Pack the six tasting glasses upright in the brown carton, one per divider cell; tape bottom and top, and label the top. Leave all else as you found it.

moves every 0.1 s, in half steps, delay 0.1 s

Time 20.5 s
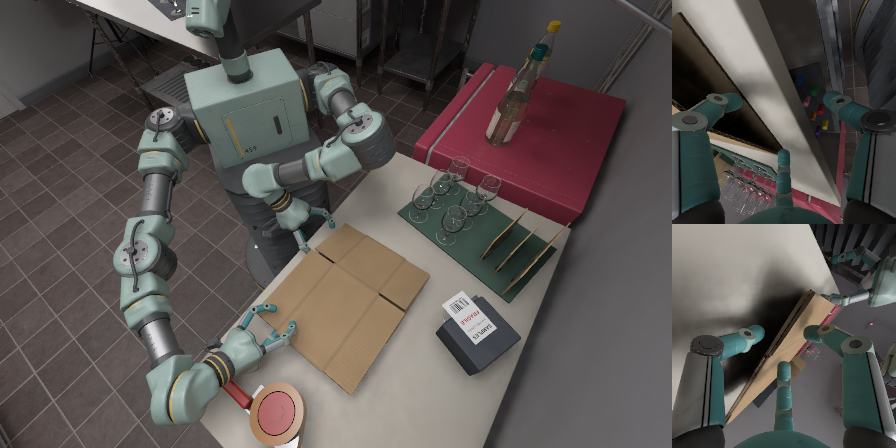C556 R457675303551553567532415542052t500466646i529517646m470517646e394635325 L473687367545588483424548543100t500557647i549468646m450471647e510606375

R511460518499500501500 Li502505502
R514446521493500505500
R515440525490500508500 Li502506503
R521438530489500509500 Li502507503
R523440534489500509500t500501500
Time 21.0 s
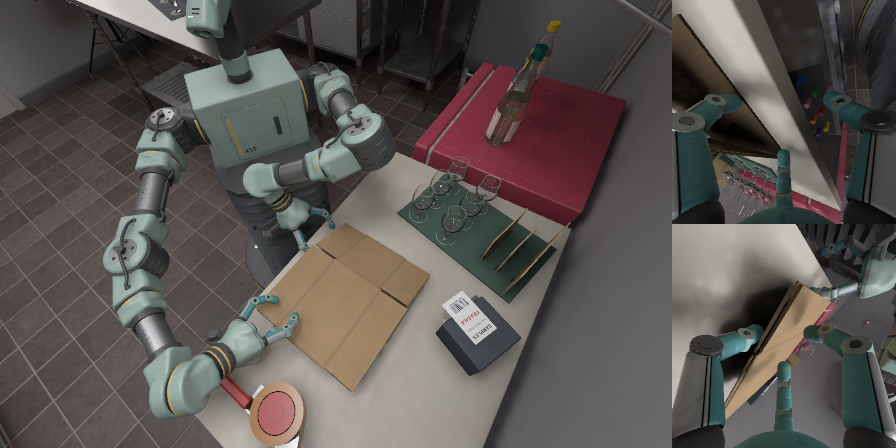C556 R459667306551554567533416543053t500465647i529517646m470517646e389632325 L473687366545587481424549543100t500557647i549467645m450471647e510606375

R527444538489500509500 Li503508503
R530446541490500508500t500502500 Li503509503
R532450545490500508500
R535454548493500505500t500504499 Li504510503
R536460549 Li504511503
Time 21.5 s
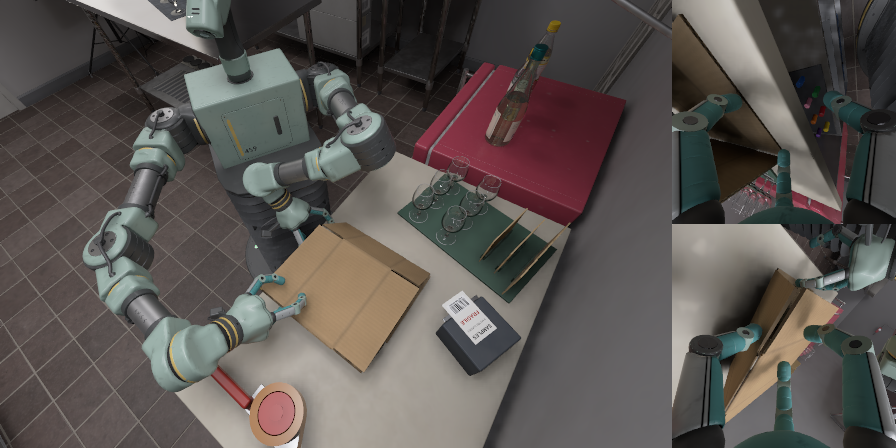C556 R464656313547562562538422549054t500463647i529517646m470517646e385625324 L473687366545587481424549543100t500557647i549467646m450471647e510606375

R538464551500500500500t500505499
R538468551501500499500t500506499 Li505512502
R539474552504500498500
R541480553 Li506513501
R542486555506500497500t500506498 Li506513501
